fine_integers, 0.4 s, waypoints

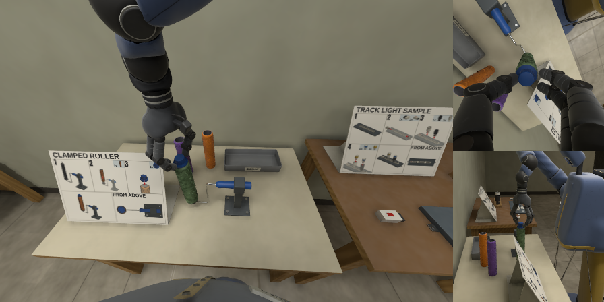R 432 213 1051, 0 1 -100, -87 49 0, 38, tips 0 -31 177, 15 30 178, -15 29 178. Camera 136 12 1387, 71 11 -69, 16 -99 0
43206,21307,105113,-15887,27024,88,3770,0,-3076,17693,1517,2969,17791,-1517,2918,17768

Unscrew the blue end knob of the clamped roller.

43214,21211,105081,-4417,31048,-44,3718,0,-3047,17690,1517,2985,17756,-1517,2879,17771
